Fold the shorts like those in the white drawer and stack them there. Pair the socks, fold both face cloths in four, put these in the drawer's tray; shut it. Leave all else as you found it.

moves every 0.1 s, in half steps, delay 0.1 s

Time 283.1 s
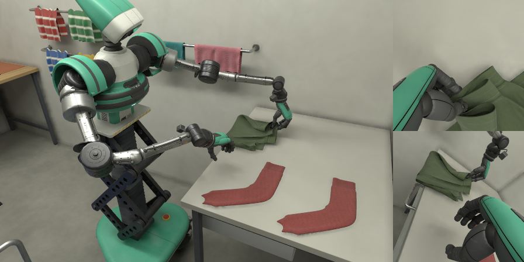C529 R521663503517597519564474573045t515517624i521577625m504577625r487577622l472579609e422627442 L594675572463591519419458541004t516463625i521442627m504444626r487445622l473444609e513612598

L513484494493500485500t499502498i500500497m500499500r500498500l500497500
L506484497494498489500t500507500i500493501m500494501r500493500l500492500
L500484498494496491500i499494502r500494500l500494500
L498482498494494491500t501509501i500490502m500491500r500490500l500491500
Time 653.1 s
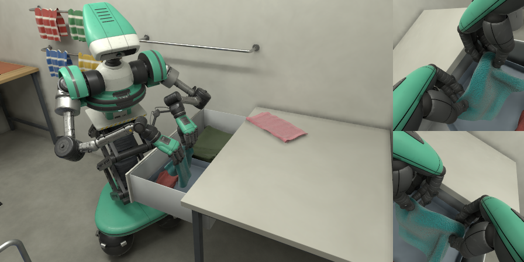C529 R473679518512597520595495468012t516534624i521561625m504561625r487558621l472559609e364662513 L485679540500600500436500577002t520460623i523441626m504444625r487449622l473447610e501661632

R490530507 L488532506
R489530505 L488532506
R489530505 L490534507
R489532505 L491534506
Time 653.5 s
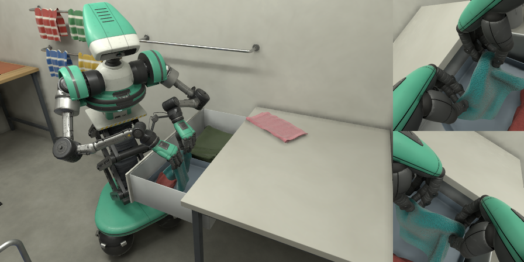C529 R471686519512597521595495469012t516534624i521561625m504561625r487557621l472559609e361664515 L482686541500600500436500577002t520460623i523441626m504444625r487449622l473447610e499663634

R492532504 L492536504
R493532503 L492534504
R493528503 L495528504
R495520504 L496522502
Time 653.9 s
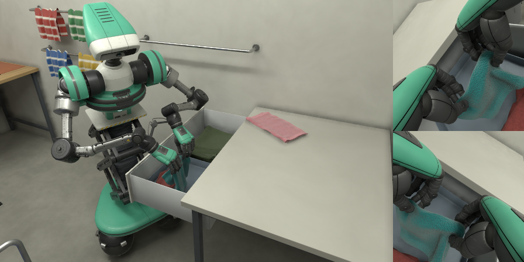C529 R469694520512597521595495469012t516534624i521561625m504561625r487557621l472559609e357667517 L481694542500600500436500577002t520460623i523441626m504444625r487449622l473447610e498665638

R497510500 L498512503
L499504502
hold
R500498500
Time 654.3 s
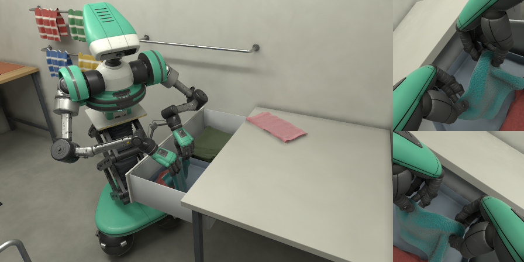C529 R469695520512597521595495469012t516534624i521561625m504561625r487557621l472559609e357667517 L480696542500600500436500577002t520460623i523441626m504444625r487449622l473447610e497665638

hold
hold
hold
hold
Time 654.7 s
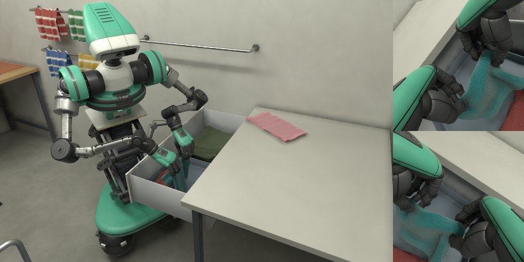C529 R469695520512597521595495469012t516534624i521561625m504561625r487557621l472559609e357667517 L480695542500600500436500577002t520460623i523441626m504444625r487449622l473447610e497665638

hold
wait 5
R500506500 L499506502
R499514502 L497514500
R499522502 L497522500
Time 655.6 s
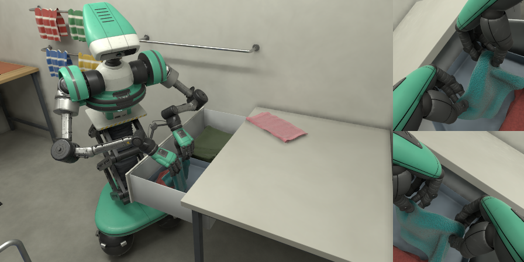C529 R469696520512597521595495469012t516534624i521561625m504561625r487557621l472559609e357668518 L480696542500600500436500577002t520460623i523441626m504444625r487449622l473447610e497665638

R499524502 L500524500
R504524501 L503524500
R508524499 L507524497
R513522495 L513522495
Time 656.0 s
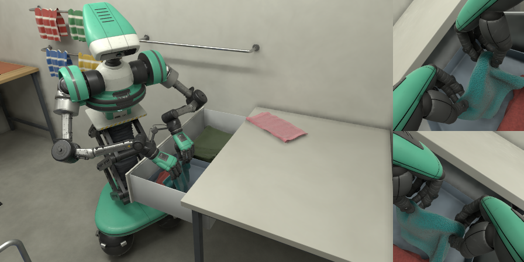C529 R470701520512597521595495469012t516534624i521561625m504561625r487557621l472559609e356669519 L480702542500600500436500577002t520460623i523441626m504444625r487449622l473447610e496666639

R516520492 L519520491e506494502
R521518491 L520518489
R523518489 L523518489
R523518489 L523518489
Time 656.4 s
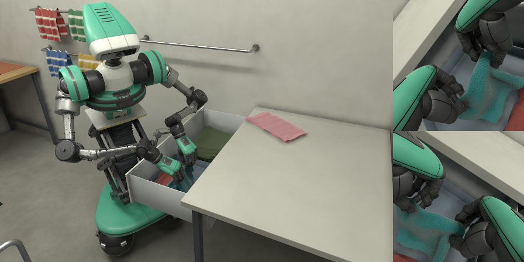C529 R474706518512597521595495469012t516534624i521561625m504561625r487557621l472559609e359670520 L484706540500600500436500577002t520460623i523441626m504444625r487449622l473447610e497666640

R523518489 L523518489
R521520491 L521520491
R519520491 L520520489
R517520493 L519518491498500499500
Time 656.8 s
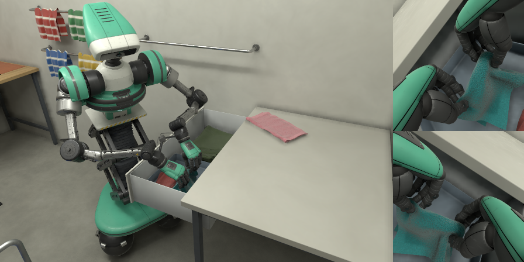C529 R478710516512597521595495469012t516534624i521561625m504561625r487557621l472559609e364670521 L489710537500600500436500577002t520460623i523441626m504444625r487449622l473447610e496666639

R517518493 L519518491
R517518493 L519520491
R519518491 L517518490498500499500
R519520491500498500500 L519518491
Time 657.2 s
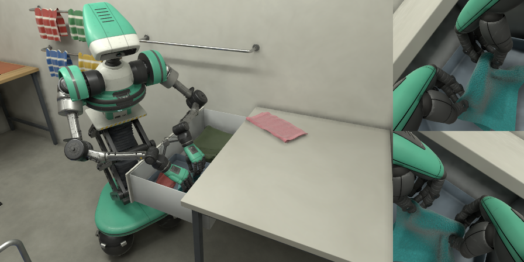C529 R482714514512597521595495468012t516534624i521561625m504561625r487557621l472559609e369670522 L493715535501600500436501577002t520460623i523441626m504444625r487449622l473447610e496666638

R519520491 L519518491
R519518491500500500500 L519518491497500500500
R519518491 L519518491497500498500
R519518491 L519518491
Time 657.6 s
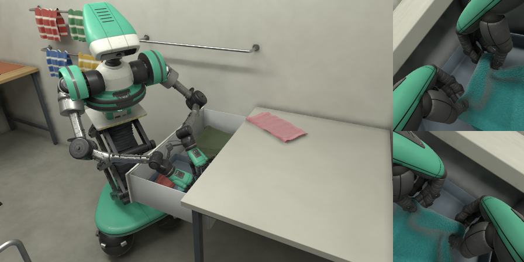C529 R486718512512597521595495469012t516534624i521561625m504561625r487557621l472559609e374669523 L497719533501600498436502577002t520460623i523441626m504444625r487449622l473447610e496667638

R519520491 L519518491497502498500
R519518491 L521518491497500498500
R519518491 L520518489497500498500
R520518492 L520518489497500498500
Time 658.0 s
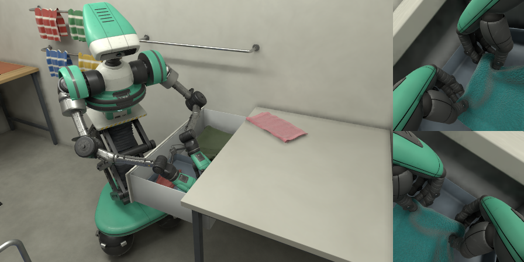C529 R491723510512597522595495469012t516534624i521561625m504561625r487557621l472559609e379668525 L502723531503600497436504577002t520460623i523441626m504444625r487449622l473447610e495667637

R519518491 L519518491497500498500
R516514492 L515514493497500498500
R512510494t499503499 L512510494
R505506496
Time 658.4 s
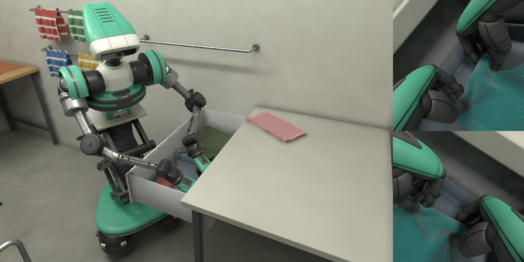C529 R495726508512597522595495469012t516534624i521561625m504561625r487557621l472559609e385666527 L505726529504600495436507577002t520460623i523441626m504444625r487449622l473447610e494668636

hold
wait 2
R500502500 Li497517494
Rt499502500r500502500l500502500 Lt498484494i497514495m501505498r500499500l499499500
Rt499497500i500502500m500502500r500506500l500506500 Lt497496499i499506498m500500499r500494500l500495500
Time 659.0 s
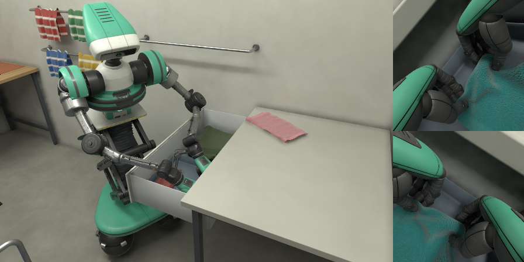C529 R495726507513597521595495469012t516534623i521562625m504561625r487557621l472559609e386666527 L506727529504600495436507577002t519460623i521441626m504444625r487449622l473447610e494668635

R500500500t499495501i500503501m500504501r500508500l500508500 Lt496506501i500500499m500496500r500491500l499492500
Rt499494501 Lt496507501i500499499m500495501r500492500l499492500
Rt498495501i499502500m500502500 Lt496506501l500495500
Rt499494501m500502500r500503500l500503500 Lt497505500i500499499m500497500r500497500l500496500
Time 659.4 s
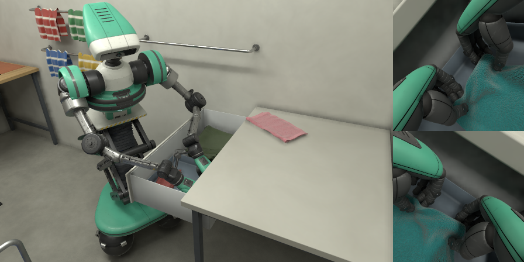C529 R495726507513597521595495469020t516530624i521565626m504565626r487565621l472567609e386666527 L506727529504600495436507577012t515467624i521439626m504439626r487440622l472438610e494668635

Rt499493501i500503500m500503500r500504500l500504500 Lt498507500i500496499m500496500r500496500l501495500
R500498500t499494500 Lm500497500
Lt500502500i500498501
Lt501499500
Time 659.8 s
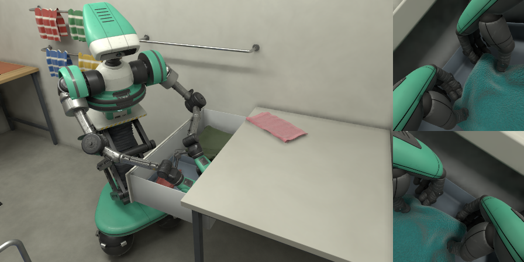C529 R495726507512597521595495469029t515524625i521568626m504568626r487568621l472570609e386666527 L506727529504600495436507577022t513473624i521436625m504436626r487436622l473434610e494668635

R500500500
Rt500497500i500503500m500503500r500503500l500502500 Lt501501500i500498500m500497500r500497500l499497500
Rt500497500l500503500 Lt501503500i500496500m500496500r500496500l499496500
hold
hold
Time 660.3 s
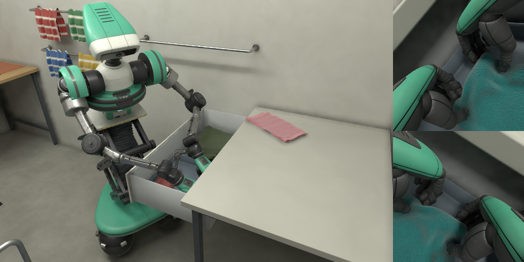C529 R495726507513597521595495469034t514521624i521570626m504570626r487571622l472572609e386666527 L506727529504600495436507577024t515473624i521434626m504433626r487433622l472431610e494668635

Rt500497500i500503500m500502500r500502500l500503500 Lt500502500i500499500m500499500r500498500l500499500
Rt501496500m500503500r500503500 Lt500504500i500496500m500496500r500496500l500496500
hold
hold
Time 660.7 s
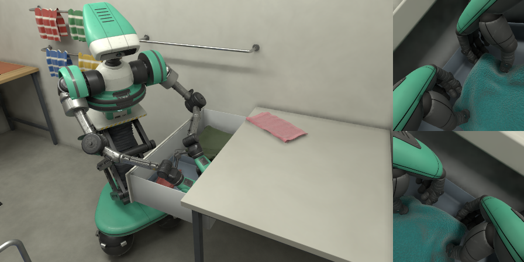C529 R495726507513597521595495469041t515518624i521573626m504573626r487574622l472576609e386666527 L506727529504600495436507577033t515477624i521429626m504429626r487429622l472427610e494668635

hold
R500498500t500500499
Rt500498500i500503500m500503500r500503500l500503500 Lt500502500i500499500m500499500r500498500l500499500
Lt500504500i500496500m500496500r500496500l500496500
Rt500499501
Rt500501500
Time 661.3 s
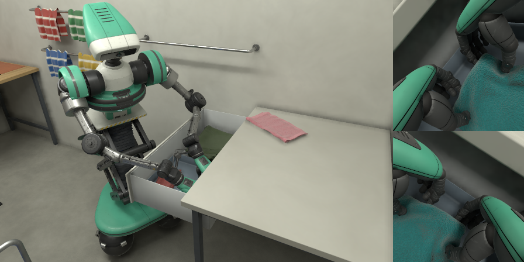C529 R495726507513597521595495469045t515516624i521576626m504576626r487577622l472578609e386666527 L506727529504600495436507577037t515479624i521427626m504427626r487426622l472424610e494668635

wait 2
Rt500498500i500502499m500502499r500502500l500503500 Lt500502500i500499499m500499499r500498500l500499500
Rt500497500i500503499m500503499r500503500 Lt500505500i500497499m500497499r500496500l500496500
Ri500503500m500503500 Lm500497500
hold
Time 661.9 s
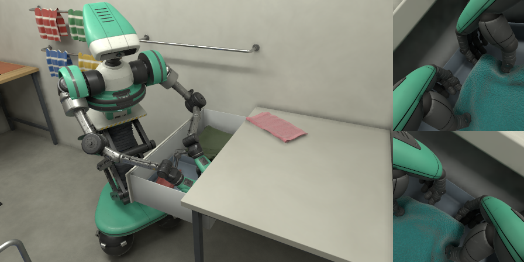C529 R495726507513597521595495469048t515516624i521578625m504578625r487579622l472581609e386666527 L506727529504600495436507577044t515482624i521423625m504423625r487422622l472420610e494668635

Rt500498500i500502500m500502500r500502500l500502500 Lt500502500i500498500m500498500r500498500l500498500
Rt500498500 Lt501503500i500497500m500497500r500498500
R500498500 Lm500498500
hold
Lt500501500
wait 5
R499490502499500494500 L499492502493500495500
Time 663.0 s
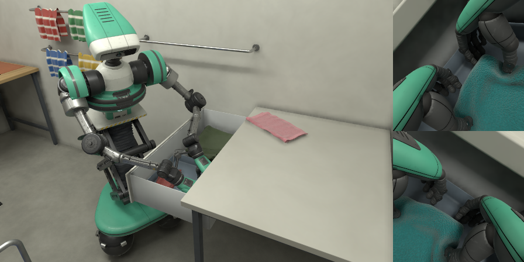C529 R495726507513597521595495469053t515513624i521581625m504581625r487581622l472584609e386665527 L506727529504600495436507577054t515488624i521419625m504419625r487419622l472417610e494668635

R499478502496500488500 L499482502490498490500
R496468502494500481500 L497474505485498487500
R493462503493500478500 L494470505483500486500e503496527
R488464506494500484500e459510488 L490470507487500491500
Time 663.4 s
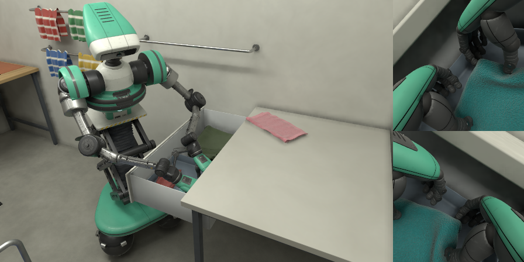C529 R495722507520596519594486469053t515513624i521581625m504581625r487581622l472584609e381668526 L506723529511599488436516575054t515488624i521419625m504419625r487419622l472417610e494669638

R485464507e468502487 L489470509
R481464509 L486470512
R476468513 L480474518
R475468512 L478472521
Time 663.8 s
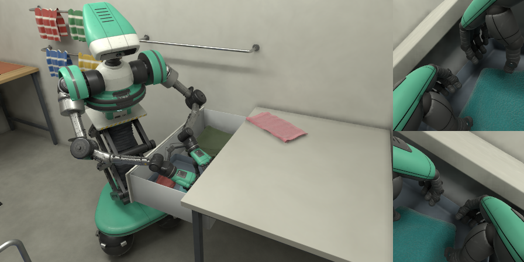C529 R492714509527595516593479469053t515513624i521581625m504581625r487582622l472584609e374669524 L504717531515597482437523574054t515488624i521419625m504419625r487419622l472417610e495667642

R475466512500500497500 L478472521
R479464509 L483470517
R480466508 L486470517502502501500
R479468505 L488470516503502502500
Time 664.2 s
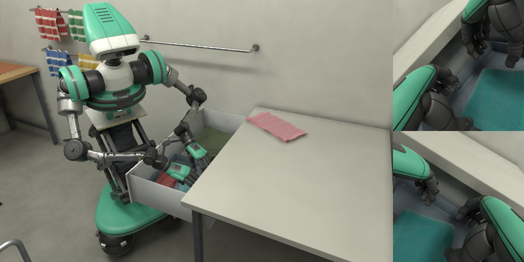C529 R487706512528595516592477469053t515513624i521581625m504581625r487582622l472584609e366670522 L499710535515597482437523574054t515488624i521419625m504419625r487419622l472417610e496665647

R480466503 L491470516505502503500
R480464501 L490468515505502503500
R480464498 L491468516505502503500
R478466497 L493468517503502502500
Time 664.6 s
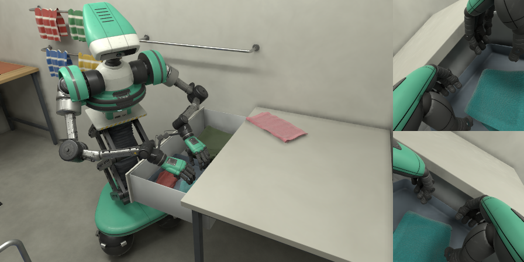C529 R483700512528595516593478470053t515513624i521581625m504581625r487582622l472584609e363670521 L497704539513598485438520576054t515488624i521419625m504419625r487419622l472417610e498663648

R479466495501500498500 L493468517503502502500
R477466494 L495468518505502503500
R479464492 L495466518505502503500
R478464489 L496466519505502503500
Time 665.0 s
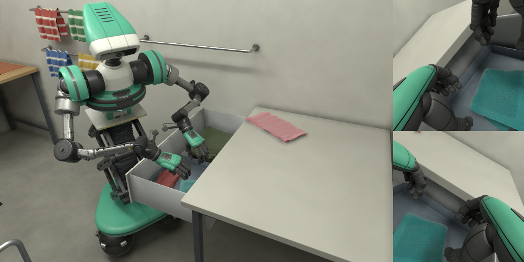C529 R478693512529594516592477469053t515513624i521581625m504581625r487582622l472584609e358668519 L495698542510599487439517577054t515488624i521419625m504419625r487419622l472417610e500659650

R478464489498500499500 L497466518503502502500e516474509
R478466487 L500466517503502502500
R478466487 L500468517503502502500
R482470487 L500472514503502502500
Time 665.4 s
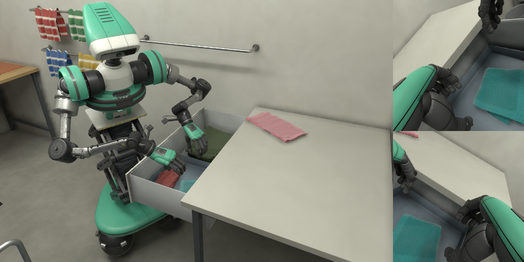C529 R473685509529594515592476470053t515513624i521581625m504581625r487582622l472584609e354666516 L495690546508599489440513579054t515488624i521419625m504419625r487419622l472417610e503654652

R487478491 L502478511503502502500
R493490495 L501488506
R498496499
hold
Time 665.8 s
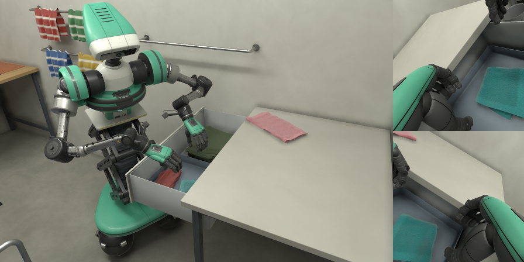C529 R470681507529594515592476470053t515513624i521581625m504581625r487582622l472584609e352665515 L495686549507599491441511580054t515488624i521419625m504419625r487419622l472417610e504651654

hold
R505500506t500496500i500504500m500503500r500504500l501504500 L506482495500502500500
R512500511498498503500t500497500i500503500m500502500r500503500l501503500 L515462489500504500500
R517502514498498506500t500493500i500507500m500507500r500507500l500506499 L526448484500508500500
R519504518497498508500t500494500l500504499 L535442481500510500500
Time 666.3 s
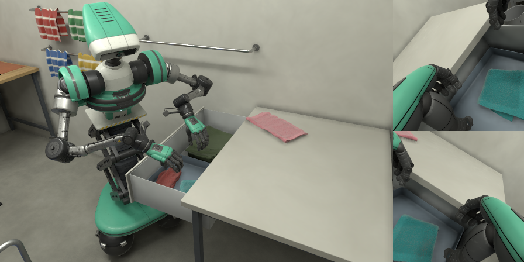C529 R471681508528595515593477470058t515510624i521584625m504583625r487584622l473587609e354665515 L496682548506599491442511581054t515488624i521419625m504419625r487419622l472417610e505650652

R520504524494498508500 L542454478500510500500
R520506524494498508500 L548472477500508500500
R520510527494496508500 L555486480500508500500
R520510527494496508500 L563494483498508499500
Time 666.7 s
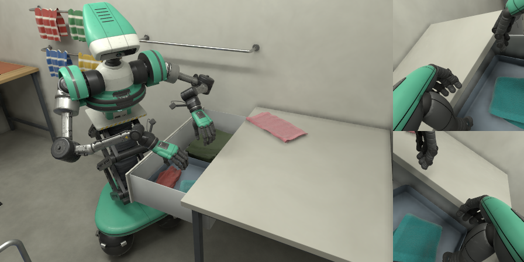C529 R475682513523597512594481472069t515505624i521589625m504589625r487589622l473591609e360664515 L505673543506599491447511584054t515488624i521419625m504419625r487419622l472417610e508647650

R518510527495498507500 L571496489497506498500
R518514527495498507500 L576496493497504500500
R517516524494496508500e526496501 L578496497498506499500
R517516522494496508500e526494501 L579496499497506498500
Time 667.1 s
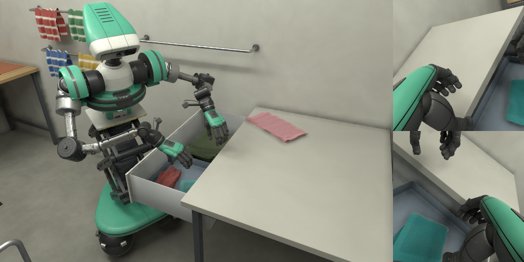C529 R479685518517598509596486475069t515505624i521589625m504589625r487589622l473591609e366665516 L520672540506599490452512587054t515488624i521419625m504419625r487419622l472417610e509645650

R515516520494498508500e524496505 L579498502497506498500
R513516519495498507500 L574498506498504499500
R511516513495498507500 L569500510
R509518509495498507500 L567500513500502500500
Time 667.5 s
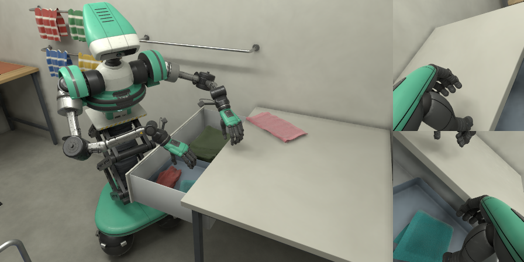C529 R482689522511599505597491478069t515505624i521589625m504589625r487589622l473591609e371664517 L536671541506599488456513589054t515488624i521419625m504419625r487419622l472417610e509643650

R508520506498498503500 L566498517
R507520505499498502500 L567498523500498500500
R505522503 L569498527
R505520503 L565500529502498501500
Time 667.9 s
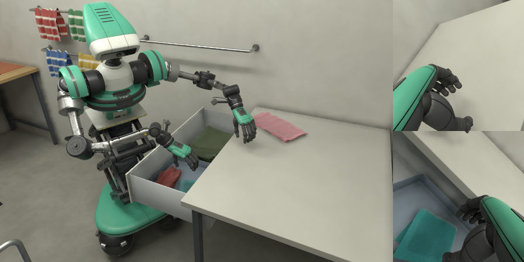C529 R484693524507600504598494479069t515505624i521589625m504589625r487589622l473591609e374664518 L551671545506599488456513589054t515488624i521419625m504419625r487419622l472417610e510641650

R503512502 L541500519
L514498508
hold
R499500502499500502500
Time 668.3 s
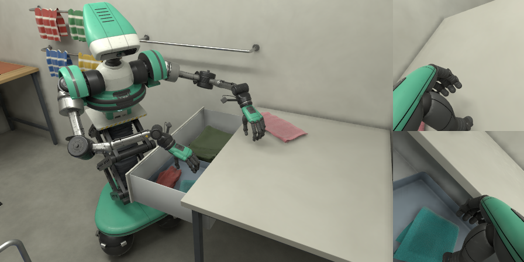C529 R485696524507600503598494479069t515505624i521589625m504589625r487589622l473591609e374665519 L560671549505599489455512589054t515488624i521419625m504419625r487419622l472417610e510641650

hold
hold
R500498500
hold
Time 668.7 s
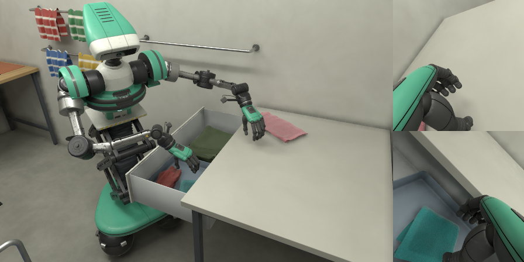C529 R485696524506600503598494479069t515505624i521589625m504589625r487589622l473591609e374665519 L560671549505599489455512588054t515488624i521419625m504419625r487419622l472417610e510641650

hold
R501498498
hold
R500498500
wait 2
R502510501 L528500515
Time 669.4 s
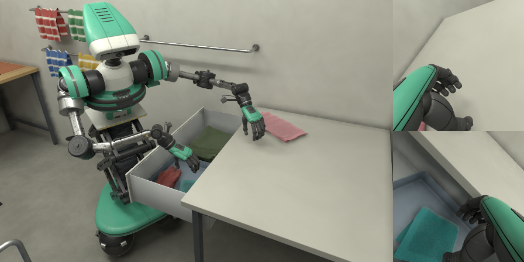C529 R485696524507600503598494479069t515505624i521589625m504589625r487589622l473591609e375665519 L560671549505599489455512588054t515488624i521419625m504419625r487419622l472417610e510641650

R503522502498498499500 L554500531501500498500
R504528505497498500500 L564498541
R505528503 L561498546502498501500
R505528503 L556498549
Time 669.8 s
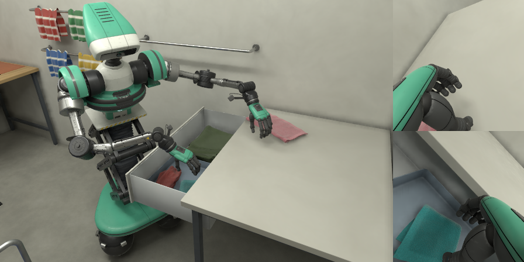C529 R486701524506600502598494480069t515505624i521589625m504589625r487589622l473591609e375666521 L572671557505599490455511588054t515488624i521419625m504419625r487419622l472417610e511639650

R504528501499500502500 L549498552502498501500
R504528501 L542500554504498501500e502484514
R506528502 L540498555504496501500e504482512
R505532503499500502500 L541498556505496503500
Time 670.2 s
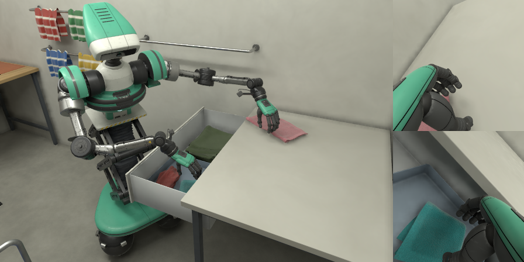C529 R487708525505600501598495480069t515505624i521589625m504589625r487589622l473591609e376667522 L582671568505600492453509588054t515488624i521419625m504419625r487419622l472417610e511636652

R503530502 L540500558505496503500
R502534501499500502500 L539502559506496502500
R504534501497498500500 L538500561506494502500
R504534501 L537498563506496502500
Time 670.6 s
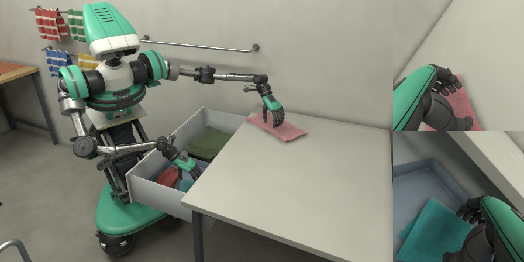C529 R488714525504600501598496480069t515505624i521589625m504589625r487589622l473591609e377668524 L589672579503600496450505587054t515488624i521419625m504419625r487419622l472417610e511635653

R503532500 L537500563506496502500
R503528500499500502500 L528500554505496503500
R502522501 L521500539
R500512500 L511500523
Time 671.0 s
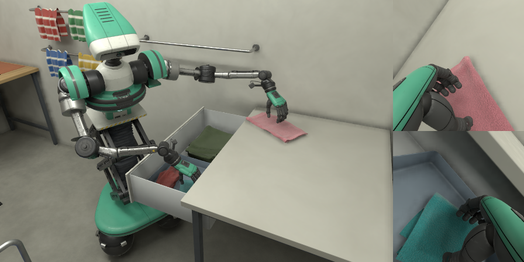C529 R489720524504600499598496481069t515505624i521589625m504589625r487589622l473591609e378669526 L596672592500600499448501585054t515488624i521419625m504419625r487419622l472417610e512633652

L503498507503500500500
R500498500
hold
L500500500
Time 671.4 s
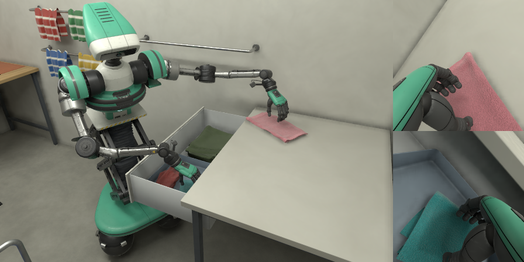C529 R489721524504600499598496481069t515505624i521589625m504589625r487589622l473591609e378670526 L597672594500600500448500585054t515488624i521419625m504419625r487419622l472417610e512633652

hold
R500502500
R501504498
R503510500500500503500
R503514500
R503516500500502503500
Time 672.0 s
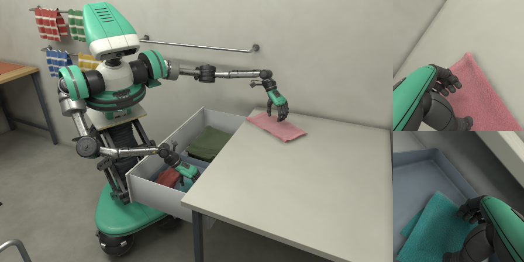C529 R489722524503600500598497481069t515505624i521589625m504589625r487589622l473591609e379670527 L597672594500600500448500585054t515488624i521419625m504419625r487419622l472417610e512633652

R503516500500502503500
R503514500500500503500
R503512500500500503500
R501508498
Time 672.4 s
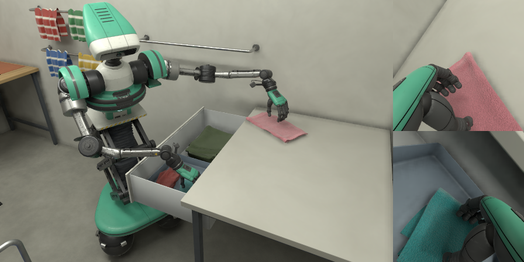C529 R490726524501600500598499480069t515505624i521589625m504589625r487589622l473591609e381670528 L597672594500600500448500585054t515488624i521419625m504419625r487419622l472417610e512633652

hold
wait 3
R500500500
R500502500
hold
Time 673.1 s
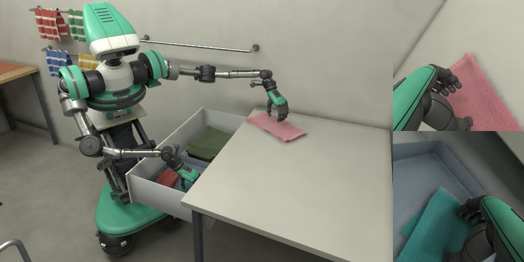C529 R490727524500600500598500480069t515505624i521589625m504589625r487589622l473591609e382669528 L597672594500600500448500585054t515488624i521419625m504419625r487419622l472417610e512633652

R500502500
hold
R500502500
hold
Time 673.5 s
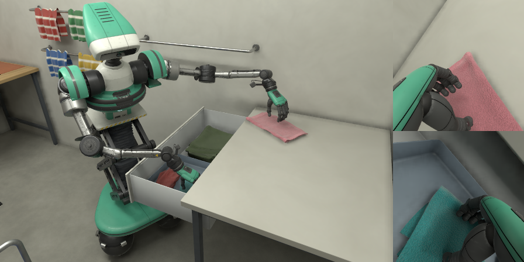C529 R490728524500600500598500480069t515505624i521589625m504589625r487589622l473591609e382670529 L597672594500600500448500585054t515488624i521419625m504419625r487419622l472417610e512633652

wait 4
R499500502
R499502502
hold
hold
hold
